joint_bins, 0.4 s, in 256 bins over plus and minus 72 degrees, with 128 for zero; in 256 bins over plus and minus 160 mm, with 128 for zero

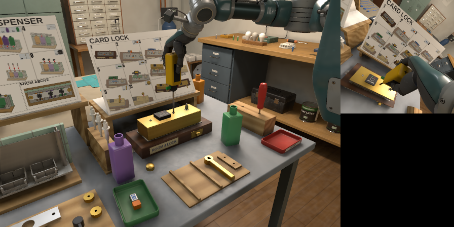R joints 87 21 -83 93 54 -79 71, 609 64 1074, 0 6 -100, 100 7 0, 36, tips 14 23 124, 24 74 125, 6 74 125, -10 43 56, -22 42 51. Torso joints 754. Camera -84 472 1288, 78 -44 -44, -50 -87 -1

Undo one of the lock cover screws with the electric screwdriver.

128 128 128 128 128 128 128 56 129 128 128 128 128 128 128 128 128 128 128 128 128 128 128 128
